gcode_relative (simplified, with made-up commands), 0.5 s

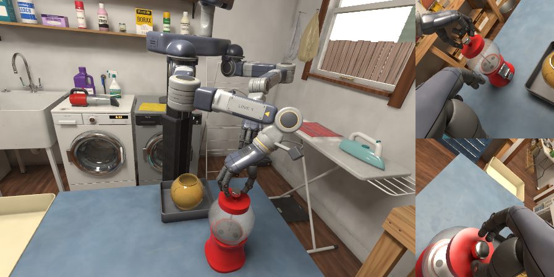R 532 -443 1090, 0 0 -100, -69 -72 0, 38, tips 15 20 124, 24 73 125, 6 73 125, -10 40 65, -21 39 59. L 430 -201 1110, -1 0 -100, -38 93 0, 96, tips 15 13 123, 24 -106 124, 6 -106 125, -10 -40 66, -21 -39 60. Base. Camera 715 -890 1468, -50 75 -43, 81 58 9

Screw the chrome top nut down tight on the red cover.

T1 G91 G1 X-16.4 Y-17.0 Z37.2 A-0.2 B0.2 C15.7 S89.6
T1 M100 (thumb) -0.3 -23.7 -0.2
T1 M100 (index) 0.1 23.1 0.3
T1 M100 (middle) 0.1 22.7 0.1
